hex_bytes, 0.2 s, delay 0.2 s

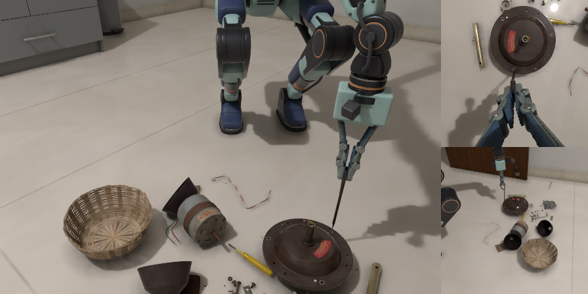R 266 422 590, -2 100 -3, -94 0 34, 4. Camera 636, 0 53 85, 100 0 0

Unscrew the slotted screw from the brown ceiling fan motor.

8127BE7DD7D27F4CF3FFF
